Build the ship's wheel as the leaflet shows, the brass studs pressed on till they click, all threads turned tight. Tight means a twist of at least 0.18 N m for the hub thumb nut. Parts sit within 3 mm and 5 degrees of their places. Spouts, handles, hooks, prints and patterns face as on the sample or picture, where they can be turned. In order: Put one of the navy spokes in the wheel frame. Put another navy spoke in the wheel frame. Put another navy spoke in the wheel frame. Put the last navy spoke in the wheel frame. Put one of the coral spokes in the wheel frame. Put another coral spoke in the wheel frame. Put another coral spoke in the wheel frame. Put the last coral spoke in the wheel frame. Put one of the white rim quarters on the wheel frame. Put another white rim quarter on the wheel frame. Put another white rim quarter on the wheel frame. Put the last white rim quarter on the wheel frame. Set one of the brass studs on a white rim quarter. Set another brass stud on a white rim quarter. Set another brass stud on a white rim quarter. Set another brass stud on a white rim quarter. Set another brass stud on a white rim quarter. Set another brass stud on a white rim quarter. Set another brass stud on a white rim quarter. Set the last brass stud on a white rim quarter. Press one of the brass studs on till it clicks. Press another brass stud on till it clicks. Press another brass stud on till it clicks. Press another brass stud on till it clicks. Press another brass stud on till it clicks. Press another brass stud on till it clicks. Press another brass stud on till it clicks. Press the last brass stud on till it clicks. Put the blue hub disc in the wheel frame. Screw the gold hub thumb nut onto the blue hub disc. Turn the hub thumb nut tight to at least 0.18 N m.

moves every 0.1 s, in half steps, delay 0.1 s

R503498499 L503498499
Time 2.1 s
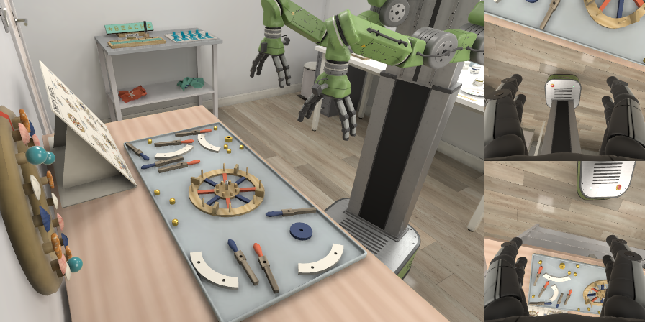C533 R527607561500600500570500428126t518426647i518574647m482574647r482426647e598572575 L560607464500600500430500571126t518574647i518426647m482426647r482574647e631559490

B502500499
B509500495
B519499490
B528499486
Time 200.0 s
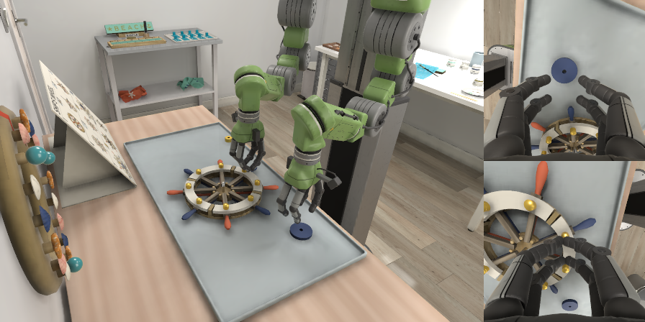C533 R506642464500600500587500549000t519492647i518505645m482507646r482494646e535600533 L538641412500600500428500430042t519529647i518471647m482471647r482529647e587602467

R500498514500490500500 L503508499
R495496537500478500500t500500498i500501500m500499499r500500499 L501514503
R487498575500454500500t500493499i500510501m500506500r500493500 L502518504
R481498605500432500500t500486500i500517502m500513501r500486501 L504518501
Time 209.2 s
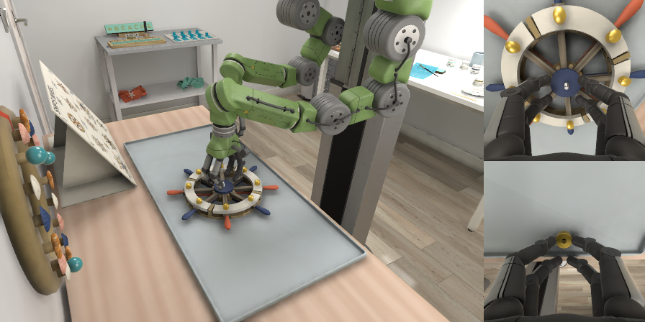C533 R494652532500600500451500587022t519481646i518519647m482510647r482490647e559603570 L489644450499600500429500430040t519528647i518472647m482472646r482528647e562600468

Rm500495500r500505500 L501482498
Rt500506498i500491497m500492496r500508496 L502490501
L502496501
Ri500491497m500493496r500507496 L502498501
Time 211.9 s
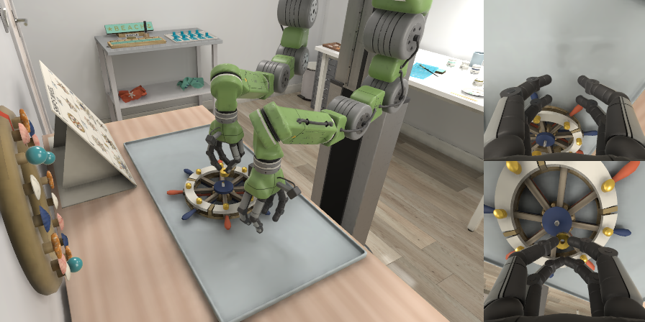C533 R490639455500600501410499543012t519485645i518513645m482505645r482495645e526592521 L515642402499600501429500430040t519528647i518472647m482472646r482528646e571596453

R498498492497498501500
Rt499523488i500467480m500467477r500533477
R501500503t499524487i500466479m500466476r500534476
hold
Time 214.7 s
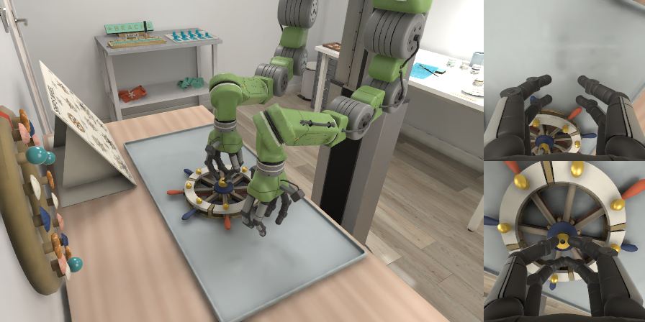C533 R490643453500600499415500553012t519485645i518513645m482504645r482495645e525596520 L516641402500600500429500430040t519528647i518472647m482472646r482528646e571596453

R512498493500608500500
R509498489500620500500
R508498488500622500500
R503498485500622500500
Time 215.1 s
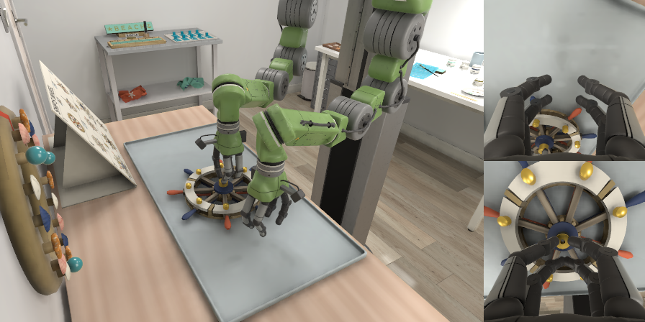C533 R492643450500600500477500597012t519485645i518513645m482504645r482495645e525599517 L516641402500600500429500430040t519528647i518472647m482472646r482528646e571596453

R500498486500622500500
R494498487498622499500
R492498487498622499500
R488498490500622500500
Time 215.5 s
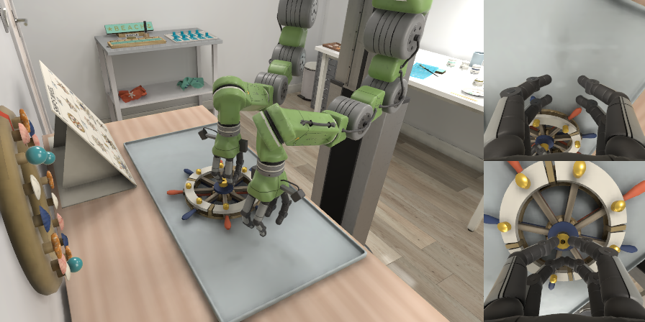C533 R492643447500600500560500580012t519485645i518513646m482504645r482495645e524601514 L516641402500600500429500430040t519528647i518472647m482472646r482528646e571596453

R486500493500622500500
R483500496499622502500
R481498500499622502500
R482498502497622501500
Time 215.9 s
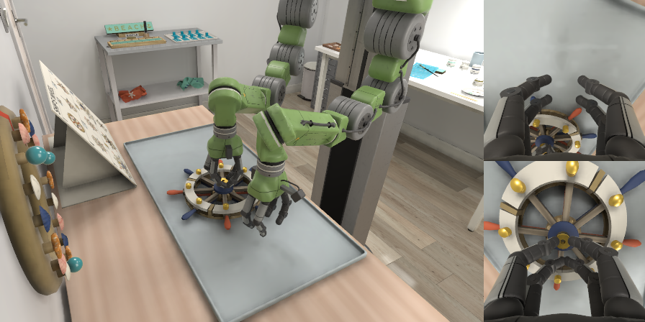C533 R489643445500600501600500504012t519485645i518513646m482504645r482495645e522602511 L516641402499600500429500430040t519528647i518472647m482472646r482528646e571596453

R481498507499620502500
R485500512500620500500
R487500513500622500500
R489500517499622502500
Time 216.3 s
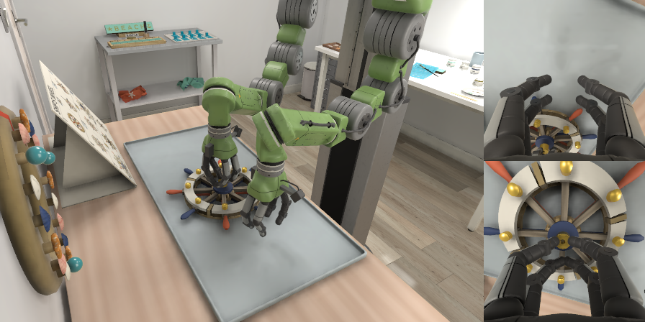C533 R486643446501600500567500426012t519485645i518513646m482504645r482495645e520604511 L516641402500600500429500430040t519528647i518472647m482472646r482528646e571596453

R492500519499622502500
R496500521500622500500
R500500522500622500500
R503500521500622500500
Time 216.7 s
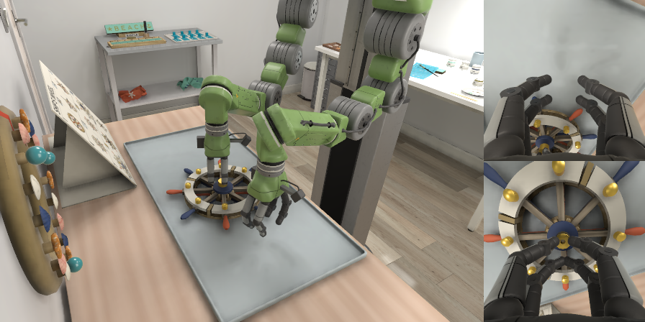C533 R484643449500600499485500401012t519486645i518513646m482504645r482495645e520608513 L516641402500600500429500430040t519528647i518472647m482472646r482528646e571596453

R508500520500622500500
R511500519501622498500
R513500516501618498500
R514500512503600499500
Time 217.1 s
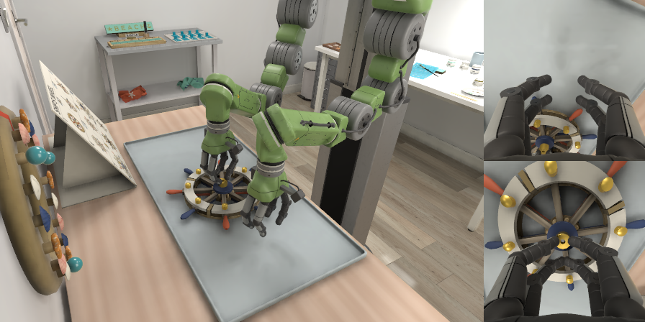C533 R486644452500600499414500448012t519485645i518513646m482504645r482495645e521609516 L516641401500600500429500430040t519528647i518472647m482472646r482528646e571596453

R512498508502574501500
R507500507500542500500
hold
hold
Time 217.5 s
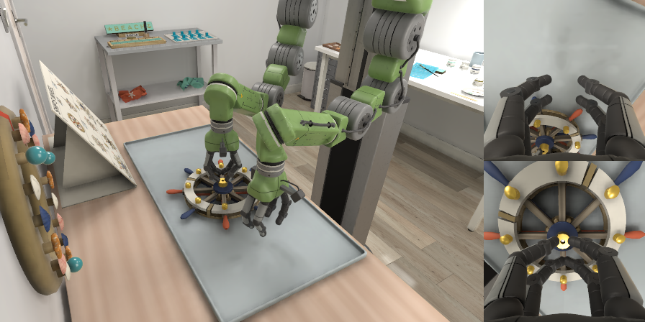C533 R487644453500600499400500492012t519485645i518513646m482504645r482495645e522610516 L516641402500600500429500430040t519528647i518472647m482472646r482528646e571596453

hold
R502498504t499529483i500459471m500461469r500539469
Rt499516492i500475486m500480486r500520486
R502496504t499500499i500498498m500506499r500494499
R502496504501494498500t500494502i500507501m500516502r500484502
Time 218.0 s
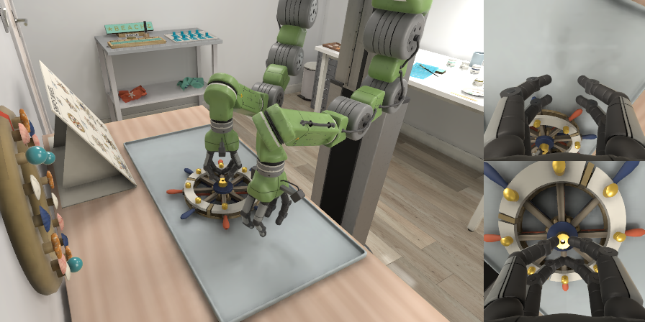C533 R487644453500600500400500492012t519485645i518513645m482506644r482494644e522609516 L516641402500600500429500430040t519528647i518472647m482472646r482528646e571596453

R499496504500472500500t500493502i500509501
R494498506500444500500
R489500502500414500500t500498501i500504501
R486500496500392500500i500501500
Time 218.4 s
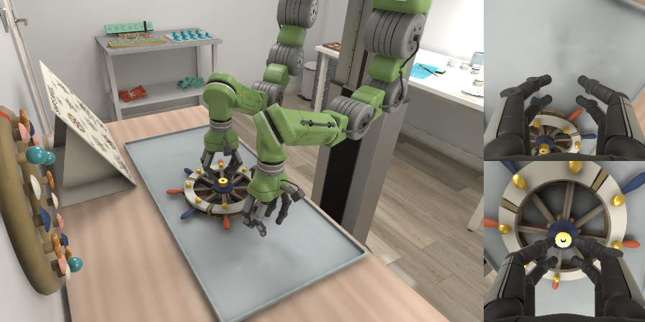C533 R486643453500600500410500457027t519479647i518521646m482520647r482480647e522608516 L516641402500600500429500430040t519528647i518472647m482472646r482528646e571596453

R488498490500382500500t500501500i500499500
R492498487500382500500i500499500
R494498487499382502500
R497498486499380502500
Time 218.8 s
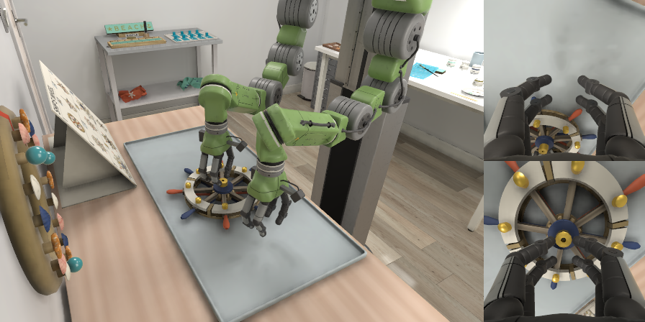C533 R484644450500600500473500404025t519479647i518521647m482520647r482480647e520604514 L516641402500600500429500430040t519528647i518472647m482472646r482528646e571596453

R501498484500380500500
R505498484500380500500
R509498487498380499500
R512500489500380500500
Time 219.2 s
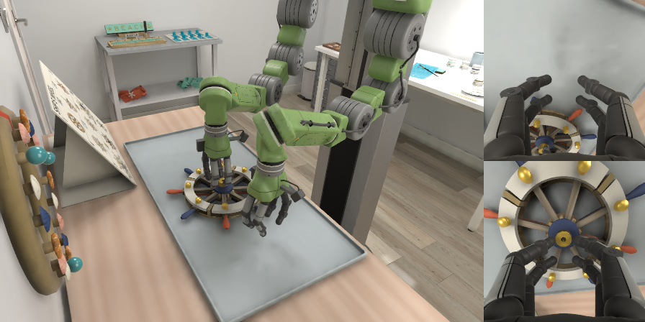C533 R485644447500600500557500418025t519479647i518521647m482520647r482480647e520600512 L516641402500600500429500430040t519528647i518472647m482472646r482528646e571596453

R515498491499380502500
R518498495499380502500
R517498499500380500500
R518498502500380500500
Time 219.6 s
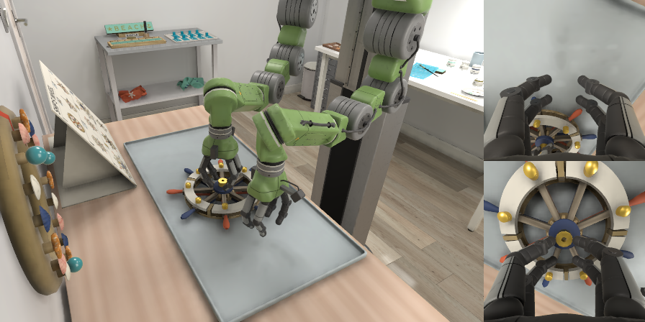C533 R488644445500600500599500490025t519479647i518521647m482520647r482480647e522597512 L516641402500600500429500430040t519528647i518472647m482472646r482528646e571596453

R518498505500380500500
R519500510500380500500
R517500514500380500500
R513500516500380500500
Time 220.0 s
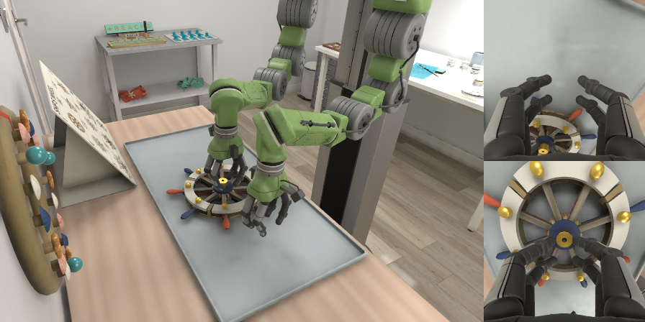C533 R491644446500600500572500569025t519479647i518521647m482520647r482480647e524596514 L516641402500600500429500430040t519528647i518472647m482472646r482528646e571596453

R510498518500380500500
R506498520500380500500
R501498520500382500500
R498500521500380500500
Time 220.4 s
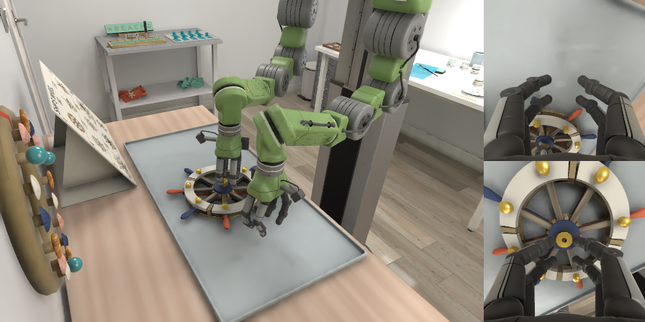C533 R493644449500600500494500600025t519479647i518521647m482520647r482480647e526593518 L516641402500600500429500430040t519528647i518472647m482472646r482528646e571596453

R494500520500380500500
R491500518500380500500
R488498514500380500500
R487500513500384500500
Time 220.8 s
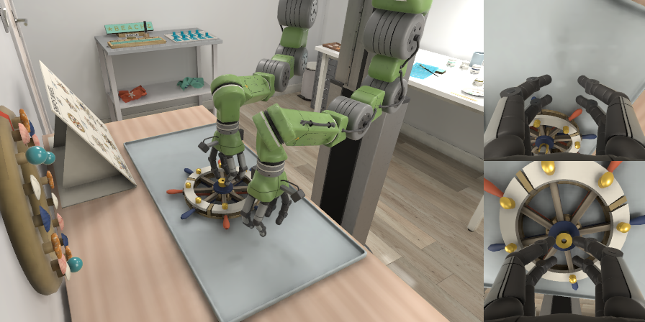C533 R491644453500600500420500560025t519479647i518521647m482520647r482480647e526590521 L516641402500600500429500430040t519528647i518472647m482472646r482528646e571596453

R486498510500402500500
R491498506500426500500
R495498504499458502500
Re498470499
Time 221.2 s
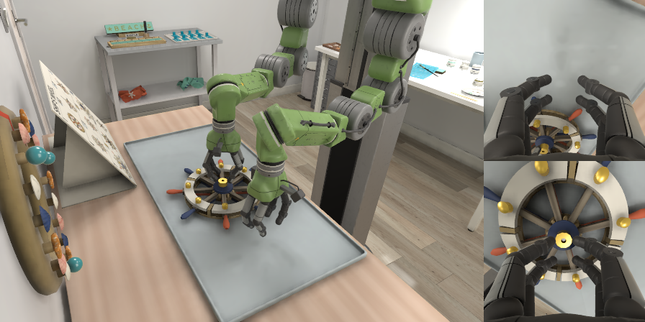C533 R489644454500600500400500509025t519479647i518521647m482520647r482480647e525588522 L516641402500600500429500430040t519528647i518472647m482472646r482528646e571596453

hold
Re498474496
Re498478496
Re498478496
Rt500504500i500497500m500497500r500503500
Rt500506500i500495500m500495500r500505500
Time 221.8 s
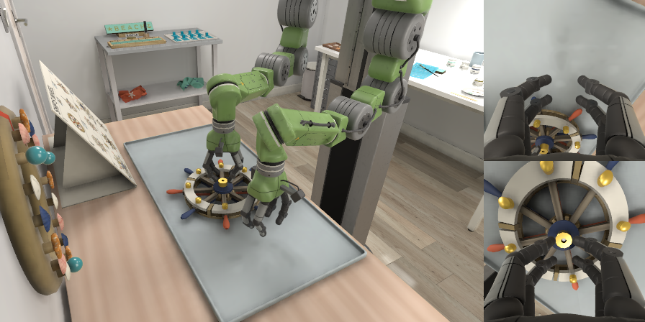C533 R489644454500600500400500508024t519480647i518520647m482520647r482480647e526587522 L516641402500600500429500430040t519528647i518472647m482472646r482528646e571596453

Rt500501500m500494500r500506500
Rt500500499i500500499m500494500r500506500
Rm500494500r500506500
Rm500494500r500506500
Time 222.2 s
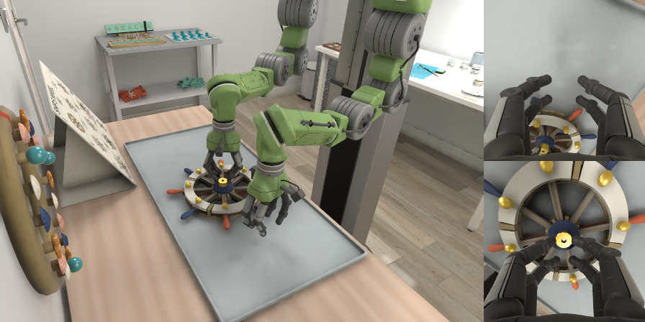C533 R489644454500600500400500509024t519480647i518520646m482513647r482487647e526587522 L516641402500600500429500430040t519528647i518472647m482472646r482528646e571596453

Rm500494500r500506500
Ri500501501m500494500r500506500
Ri500501500m500497499r500504499
Rt500507498i500492498m500492496r500508496
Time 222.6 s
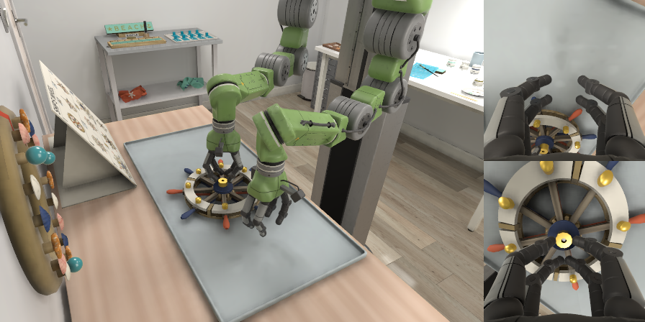C533 R489644454500600500400500509025t519480647i518520647m482507647r482493647e526587522 L516641402500600500429500430040t519528647i518472647m482472646r482528646e571596453

Rt500508498i500490497m500492496r500508496
hold
hold
Rt500505499m500492497r500508497
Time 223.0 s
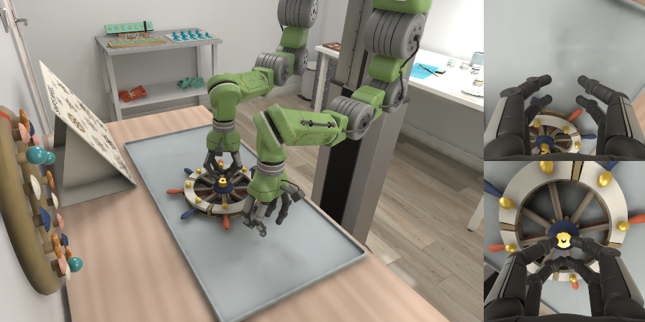C533 R489644454500600500400500509013t519486645i518515645m482506646r482494646e526587522 L516641402500600500429500430040t519528647i518472647m482472646r482528646e571596453

Rt500505498i500493498m500490496r500509496
R501502503500504500500t500505498i500492497m500489495r500511495
R505500503501526498500t500505498i500491497m500488494r500512494
R509500501501554498500t500506498i500490497m500487494r500513494
R513500499501586498500t500507497i500488496m500486493r500514493
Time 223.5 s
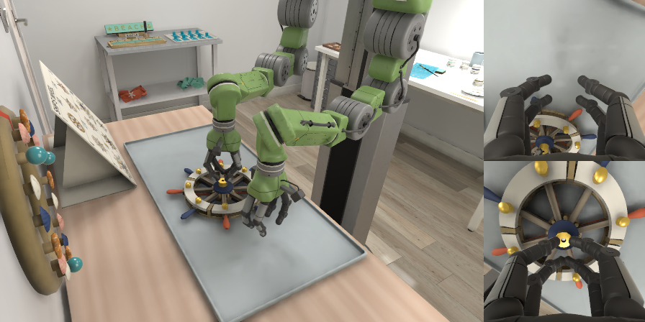C533 R489643454500600500404500527012t518486645i518514645m482506646r482494646e526587522 L516641402500600500429500430040t519528647i518472647m482472646r482528646e571596453

R515500495500608500500t500508497i500487495m500484492r500515492
R515500491500618500500t500509496i500486494m500483491r500517491
R513500487500620500500t500510496i500485494m500482491r500518491
R509500487501620498500t500511495i500484493m500481490r500519490
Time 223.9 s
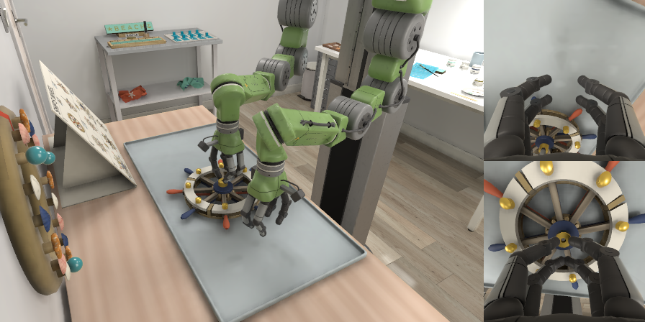C533 R492643452500600500454500589012t518486645i518514645m482505646r482495646e526591520 L516641402500600500429500430040t519528647i518472647m482472646r482528646e571596453

R505500484500620500500t501512495i500483492m500480489r500520489
R501500484500620500500i500481491m500479488r500521488
R497500483500620500500t501513494i500480491m500478488r500522488
R493500486500620500500t500514494i500479490m500477487r500523487
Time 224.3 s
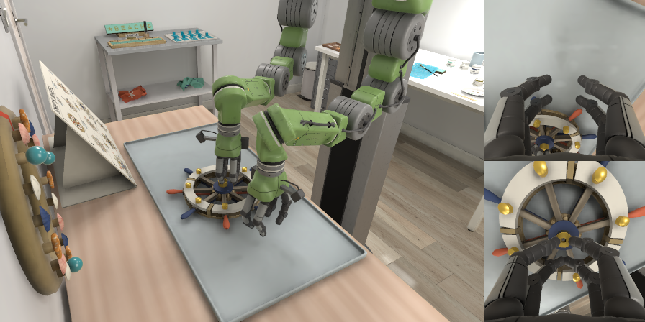C533 R492643448500600501538499593012t518487645i518514645m482505646r482495646e525594516 L516641402500600500429500430040t519528647i518472647m482472646r482528646e571596453

R489500488500620500500t500515493i500477489m500476486r500524486
R487500491498620499500t500516492i500476488m500475484r500526484
R484500495499620502500i500475487m500473484
R482500498500620500500t501517491i500474486m500472483r500528483
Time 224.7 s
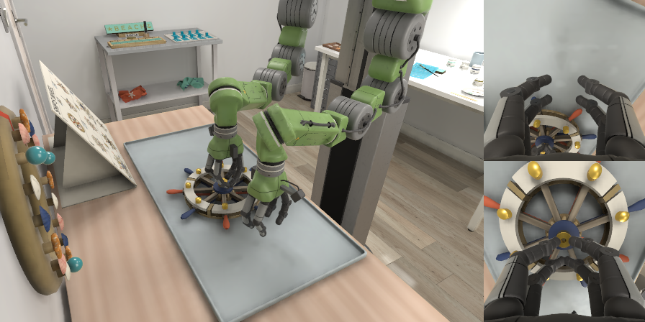C533 R490644445500600500595499531012t518487645i518514645m482505645r482495646e523597513 L516641402500600500429500430040t519528647i518472647m482472646r482528646e571596453

R481500500500620500500t501518491i500473486m500472482r500529482
R482500505500620500500t501519490i500472485m500471481r500530481
R482500510499618502500i500471484m500470480r500531480
R484500513499620502500t500520489i500469483m500469479r500531479
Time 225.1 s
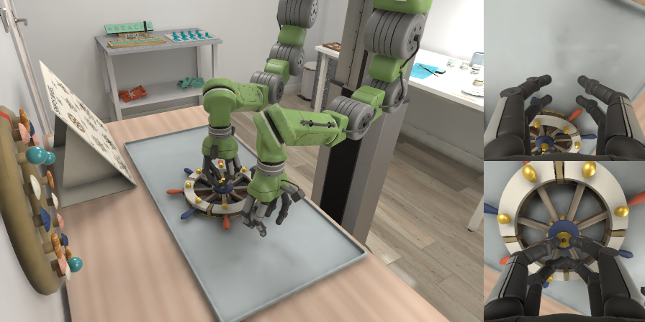C533 R486644445501600500586499448012t518487645i518515645m482505645r482495645e521600512 L516641402500600500429500430040t519528647i518472647m482472646r482528646e571596453

R487500516502620501500t500521489i500468482m500468478r500532478
R490500519500620500500t500522488i500467481m500467477r500533477
R493500522500620500500t501523487i500467480m500466476r500534476
R497500522502620501500i500466479m500465475r500535475
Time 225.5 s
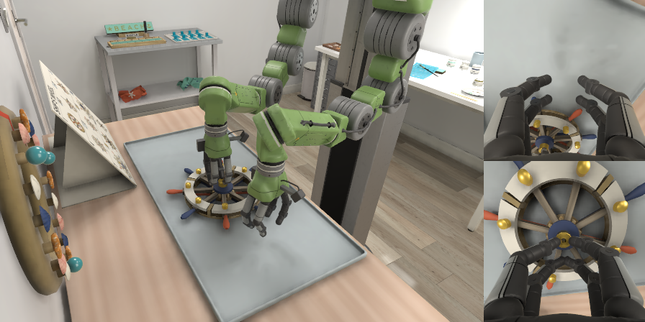C533 R484644448501600499516499401011t518487645i518515645m482505645r482495645e520603513 L516641402500600500429500430040t519528647i518472647m482472646r482528646e571596453

R500500522502620501500t501524486i500464478m500464474r500536474
R506500520502620501500t501525485i500464477m500463472r500537472
R508500520500620500500t501526485i500463476r500538471
R512500518500620500500t500526484i500462475m500462470r500538470
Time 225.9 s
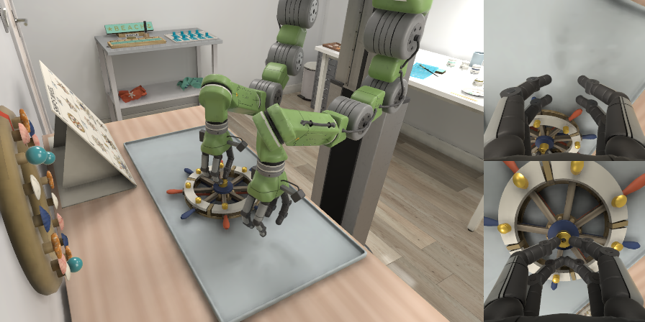C533 R485644452500600499435500424012t518487645i518514645m482505645r482495645e521607516 L516641402500600500429500430040t519528647i518472647m482472646r482528646e571596453

R515500514501616498500t500527483i500461474m500461469r500539469
R513500509503598499500t500528483i500460473m500460468r500540468
R512500508503574499500t501529482i500459472m500459467r500541467
R507500507501542498500
